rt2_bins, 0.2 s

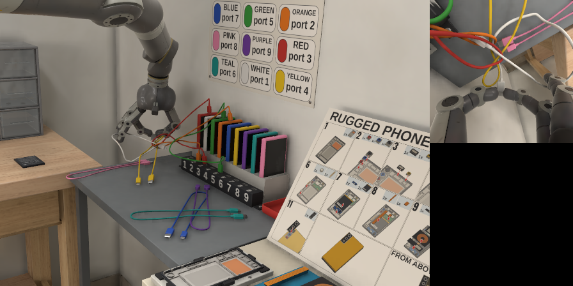R 816 128 65, 17 24 -96, -59 80 9, 7, tips 0 -18 159, 30 94 176, 0 13 160, -30 105 172. Base. Camera -263 -810 473, 80 53 -29, 56 -83 4

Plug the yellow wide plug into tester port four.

0 132 136 128 134 122 112 255 128 128 128 128 128 128 128 127 128 128 125 129 128 128 128
